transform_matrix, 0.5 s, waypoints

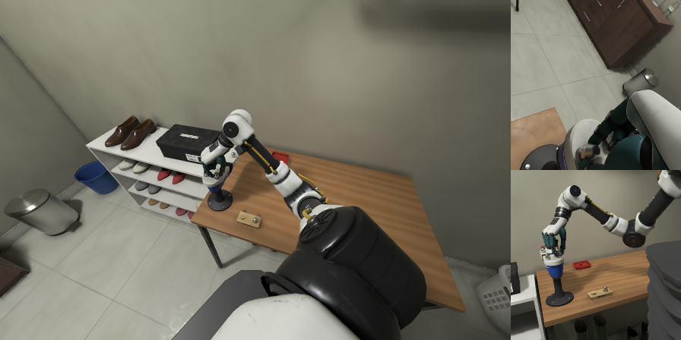R 460 -286 211, 0 0 -100, 51 86 0, 6, tips 15 31 125, 15 61 126, 6 43 74, -10 40 66, -21 39 60. Base. Head -47 45. Camera 56 -64 687, 47 -51 -72, -73 -68 1
matrix: -0.862 0.506 0.003 0.460 0.506 0.862 -0.001 -0.286 -0.003 0.001 -1.000 0.211; gripper: 0.006; thumb: 0.015 0.031 0.125; index: 0.015 0.061 0.126; middle: 0.006 0.043 0.074; ring: -0.010 0.040 0.066; little: -0.021 0.039 0.060
base: 0.000 0.000 0.000
head: -0.819 0.787

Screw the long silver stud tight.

matrix: -0.141 0.990 0.002 0.460 0.990 0.141 -0.006 -0.287 -0.006 0.001 -1.000 0.210; gripper: 0.000; thumb: 0.017 0.046 0.120; index: 0.018 0.047 0.120; middle: 0.006 0.043 0.068; ring: -0.010 0.040 0.061; little: -0.020 0.040 0.055
base: 0.000 0.000 0.001
head: -0.817 0.787
